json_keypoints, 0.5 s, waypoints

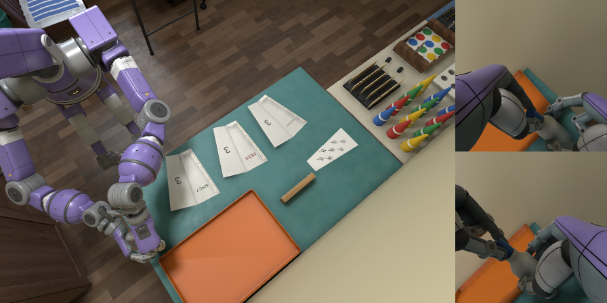R 717 -45 61, 55 80 -25, 82 -57 -3, 30, tips 15 23 124, 24 69 125, 6 69 125, -10 43 56. L 720 -38 119, 10 -2 -99, -97 20 -11, 3, tips 16 -34 124, 16 -58 126, 6 -45 62, -10 -43 56. Base. Camera 882 134 1021, -29 22 -93, 59 81 1
{"right": {"points": [651.2, -140.6, 91.1, 696.2, -30.3, 62.0, 737.5, -59.0, 60.7], "thumb": [15.2, 23.4, 124.3], "index": [23.9, 68.6, 125.3], "middle": [6.5, 69.0, 124.6], "ring": [-9.9, 42.8, 55.6]}, "left": {"points": [707.6, -35.6, 238.6, 708.9, -36.1, 118.0, 731.1, -40.8, 120.5], "thumb": [16.1, -33.8, 124.2], "index": [15.7, -58.5, 125.5], "middle": [6.3, -44.8, 62.3], "ring": [-10.0, -43.3, 55.6]}, "base": [0.0, 0.0, 0.000]}

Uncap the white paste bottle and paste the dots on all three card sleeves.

{"right": {"points": [651.1, -140.7, 91.4, 702.3, -34.7, 62.2, 731.3, -54.8, 61.3], "thumb": [19.2, 57.5, 111.2], "index": [21.4, 50.5, 119.4], "middle": [6.1, 54.4, 118.6]}, "left": {"points": [707.7, -35.9, 226.2, 710.3, -36.4, 105.8, 729.8, -40.5, 107.9], "thumb": [17.4, -69.8, 106.2], "index": [23.7, -21.4, 104.5], "middle": [6.3, -44.8, 62.2], "ring": [-10.0, -42.7, 55.9]}, "base": [0.0, 0.2, 0.000]}
